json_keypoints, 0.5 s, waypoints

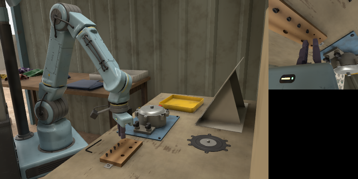R 233 -329 57, 0 -1 -100, 15 99 -1, 14. Base. Camera -103 -985 405, 51 83 -24, 85 -53 -4
{"arm": {"points": [233.3, -328.1, 176.6, 230.7, -345.9, 56.8, 235.7, -312.5, 56.5]}, "base": [0.0, 0.0, 0.000]}

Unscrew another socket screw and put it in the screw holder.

{"arm": {"points": [400.7, -293.7, 225.5, 389.6, -307.1, 105.6, 411.4, -281.4, 105.4]}, "base": [0.0, 0.1, 0.000]}
